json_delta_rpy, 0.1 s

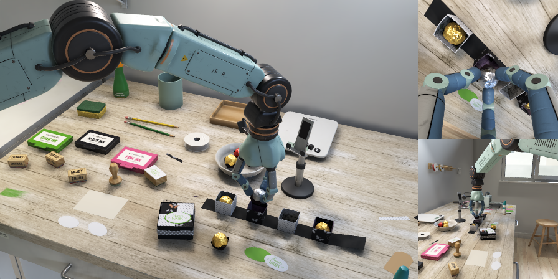R 651 -20 76, 1 0 -100, 88 -48 1, 24, tips 0 -20 146, 17 10 146, -18 10 147. Camera 243 -721 740, 32 77 -55, 93 -38 1

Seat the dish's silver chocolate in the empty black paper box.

{"arm": {"position": {"x": 0.0, "y": -0.1, "z": -3.1}, "grip": 0.07}}
